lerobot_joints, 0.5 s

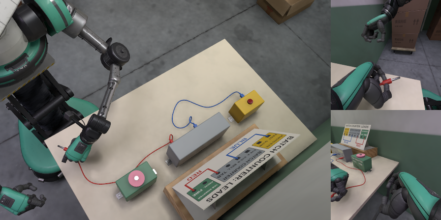R joints 103 90 -112 122 -93 23 -145, 474 -240 110, 7 55 -83, 99 5 12, 13, tips 17 27 106, 17 67 108, 6 43 74, -10 40 66, -21 39 60. L joints 57 23 -58 94 84 -73 -3, 407 -74 62, -46 -14 -88, -37 93 4, 2, tips 18 -34 106, 18 -58 108, 6 -45 63, -10 -43 56, -22 -42 51. Torso joints 242. Base. Camera 842 -117 1202, -23 35 -91, 73 68 8
{"right_j1.pos": 103.3, "right_j2.pos": 89.9, "right_j3.pos": -111.9, "right_j4.pos": 121.8, "right_j5.pos": -92.5, "right_j6.pos": 22.9, "right_j7.pos": -144.9, "right_grip.pos": 14, "right_thumb_x.pos": 17.2, "right_thumb_y.pos": 27.1, "right_thumb_z.pos": 106.5, "right_index_x.pos": 17.2, "right_index_y.pos": 67.0, "right_index_z.pos": 107.8, "right_middle_x.pos": 6.3, "right_middle_y.pos": 43.4, "right_middle_z.pos": 73.9, "right_ring_x.pos": -9.7, "right_ring_y.pos": 39.9, "right_ring_z.pos": 65.7, "right_little_x.pos": -21.0, "right_little_y.pos": 38.7, "right_little_z.pos": 59.8, "left_j1.pos": 57.0, "left_j2.pos": 22.6, "left_j3.pos": -58.1, "left_j4.pos": 93.9, "left_j5.pos": 84.2, "left_j6.pos": -72.7, "left_j7.pos": -2.9, "left_grip.pos": 2, "left_thumb_x.pos": 18.1, "left_thumb_y.pos": -34.4, "left_thumb_z.pos": 106.1, "left_index_x.pos": 18.3, "left_index_y.pos": -57.5, "left_index_z.pos": 107.8, "left_middle_x.pos": 6.2, "left_middle_y.pos": -45.3, "left_middle_z.pos": 62.9, "left_ring_x.pos": -10.1, "left_ring_y.pos": -43.0, "left_ring_z.pos": 56.1, "left_little_x.pos": -21.8, "left_little_y.pos": -41.9, "left_little_z.pos": 50.9, "t1.pos": 242.2, "forward.pos": 0.0, "left.pos": 0.0, "turn_left.pos": 0.0}

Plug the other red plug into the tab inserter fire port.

{"right_j1.pos": 103.3, "right_j2.pos": 90.0, "right_j3.pos": -111.9, "right_j4.pos": 121.8, "right_j5.pos": -92.6, "right_j6.pos": 22.9, "right_j7.pos": -144.8, "right_grip.pos": 14, "right_thumb_x.pos": 16.9, "right_thumb_y.pos": 27.2, "right_thumb_z.pos": 106.5, "right_index_x.pos": 17.2, "right_index_y.pos": 66.2, "right_index_z.pos": 107.6, "right_middle_x.pos": 6.3, "right_middle_y.pos": 43.4, "right_middle_z.pos": 73.9, "right_ring_x.pos": -9.8, "right_ring_y.pos": 39.9, "right_ring_z.pos": 65.8, "right_little_x.pos": -21.0, "right_little_y.pos": 38.9, "right_little_z.pos": 59.2, "left_j1.pos": 52.0, "left_j2.pos": 35.2, "left_j3.pos": -54.6, "left_j4.pos": 113.9, "left_j5.pos": 61.6, "left_j6.pos": -66.2, "left_j7.pos": 41.1, "left_grip.pos": 0, "left_thumb_x.pos": 20.6, "left_thumb_y.pos": -51.5, "left_thumb_z.pos": 96.4, "left_index_x.pos": 21.6, "left_index_y.pos": -42.1, "left_index_z.pos": 97.9, "left_middle_x.pos": 6.2, "left_middle_y.pos": -45.4, "left_middle_z.pos": 62.8, "left_ring_x.pos": -10.6, "left_ring_y.pos": -42.6, "left_ring_z.pos": 56.1, "left_little_x.pos": -21.4, "left_little_y.pos": -41.9, "left_little_z.pos": 51.2, "t1.pos": 242.1, "forward.pos": -0.1, "left.pos": 0.0, "turn_left.pos": 0.0}
